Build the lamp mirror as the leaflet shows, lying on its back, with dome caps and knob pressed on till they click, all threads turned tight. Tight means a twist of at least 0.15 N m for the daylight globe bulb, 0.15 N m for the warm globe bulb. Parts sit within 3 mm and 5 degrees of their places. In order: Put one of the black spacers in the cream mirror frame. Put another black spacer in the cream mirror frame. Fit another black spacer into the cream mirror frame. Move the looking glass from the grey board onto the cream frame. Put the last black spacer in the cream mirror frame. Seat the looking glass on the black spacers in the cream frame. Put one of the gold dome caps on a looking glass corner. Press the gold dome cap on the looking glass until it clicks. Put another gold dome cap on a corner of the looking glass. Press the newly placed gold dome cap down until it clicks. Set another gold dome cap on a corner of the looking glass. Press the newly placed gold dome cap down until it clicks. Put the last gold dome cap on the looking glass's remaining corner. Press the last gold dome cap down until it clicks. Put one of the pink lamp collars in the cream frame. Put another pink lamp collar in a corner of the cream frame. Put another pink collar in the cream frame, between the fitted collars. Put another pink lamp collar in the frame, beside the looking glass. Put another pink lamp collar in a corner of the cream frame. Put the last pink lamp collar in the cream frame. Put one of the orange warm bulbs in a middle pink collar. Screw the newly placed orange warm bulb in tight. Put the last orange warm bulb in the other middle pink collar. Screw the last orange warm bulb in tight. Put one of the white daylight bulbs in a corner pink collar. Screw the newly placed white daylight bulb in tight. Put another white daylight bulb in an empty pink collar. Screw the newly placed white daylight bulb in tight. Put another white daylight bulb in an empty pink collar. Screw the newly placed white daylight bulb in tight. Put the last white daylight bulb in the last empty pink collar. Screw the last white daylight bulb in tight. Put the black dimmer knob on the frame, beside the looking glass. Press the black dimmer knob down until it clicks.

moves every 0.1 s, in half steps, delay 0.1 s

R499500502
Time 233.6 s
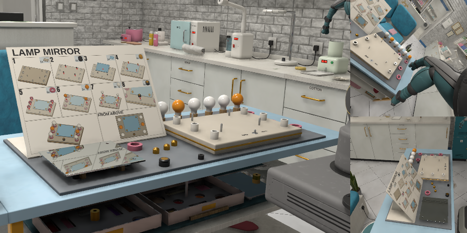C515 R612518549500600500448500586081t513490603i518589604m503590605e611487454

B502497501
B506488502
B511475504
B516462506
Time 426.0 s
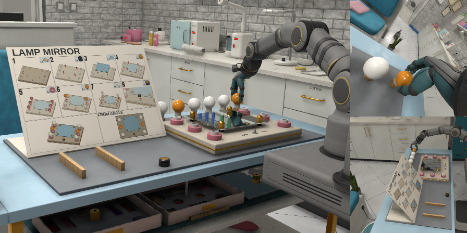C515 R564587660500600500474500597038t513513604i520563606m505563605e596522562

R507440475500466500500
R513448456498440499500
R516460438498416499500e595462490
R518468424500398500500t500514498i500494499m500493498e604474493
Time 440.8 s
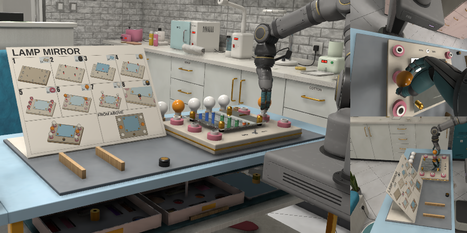C515 R577578601503589546494546411049t513509605i520570605m506570605e620499546

R506500502501440498500
R502500501
hold
hold
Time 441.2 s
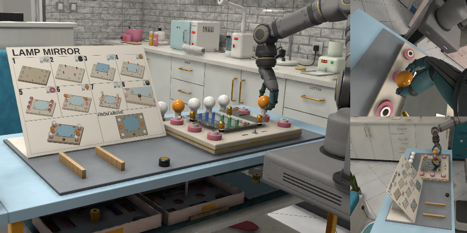C515 R577578601487589544526546415049t513509605i520570605m506570605e622499546

hold
Rt500504500i500495500m500495500
R499500502500504500500
R499500502500506500500t500504500i500495500m500495500e505506506
R499500502500508500500t500504500i500495500m500495500
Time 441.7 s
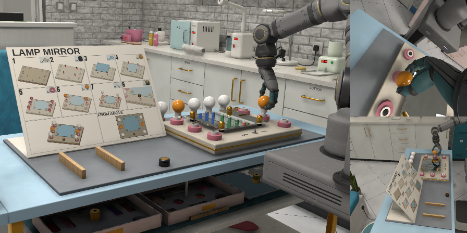C515 R577578601488589544525546415042t513511605i520566605m506566605e622499546

R500498500500510500500t500504500i500495500m500495500
R498498499500522500500t500499500i500495500m500495500
R496500499500560500500t500501500i499500500m500499500
R491500502499604502500t501508499i499498500m500497499
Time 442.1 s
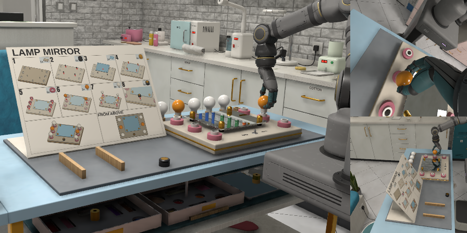C515 R577578601491589545519546413038t512512605i520562605m506562606e622500546

R489500503499640502500t501516497i499495499m499495498
R488500505499656502500t502520496i499492498m499492497
R488500507500660500500t502518496
R489500507500660500500t502519496i499490498m500490497
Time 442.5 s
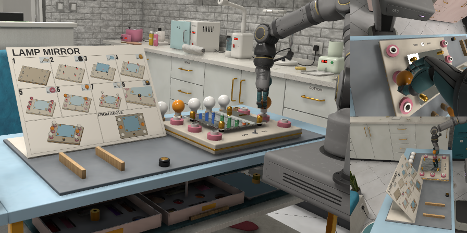C515 R577578601523589540456546423035t512514605i520562605m505562605e619499546

R491498510500662500500
R495498511499662502500
R499498512499662502500t503519496
R500498513499662502500
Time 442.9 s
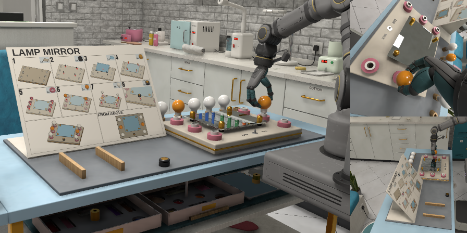C515 R576579602545589507412546485034t512514604i520561605m505561605e616497543

R503500511500662500500
R505500510500662500500
R508500509502660501500
R510498507502660501500
